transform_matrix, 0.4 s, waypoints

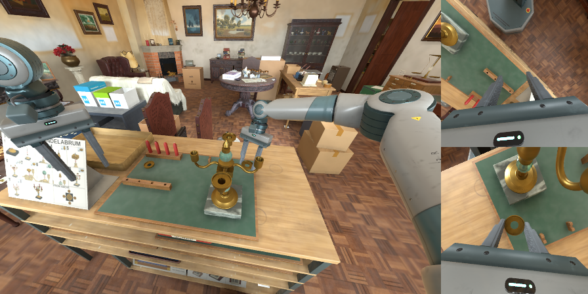R 651 -101 962, -19 16 -97, 62 79 1, 54. L 418 386 1148, 0 -1 -100, -71 70 -1, 66. Base. Camera 142 6 1444, 80 3 -60, 4 -100 0
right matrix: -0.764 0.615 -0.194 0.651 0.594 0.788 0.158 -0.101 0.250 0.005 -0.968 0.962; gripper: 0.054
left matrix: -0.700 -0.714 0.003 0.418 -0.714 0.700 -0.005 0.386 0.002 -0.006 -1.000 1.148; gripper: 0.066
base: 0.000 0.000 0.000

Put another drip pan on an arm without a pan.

right matrix: -0.889 0.391 -0.240 0.594 0.374 0.921 0.113 -0.104 0.265 0.011 -0.964 1.128; gripper: 0.047
left matrix: -0.700 -0.714 0.003 0.419 -0.714 0.700 -0.005 0.385 0.001 -0.006 -1.000 1.148
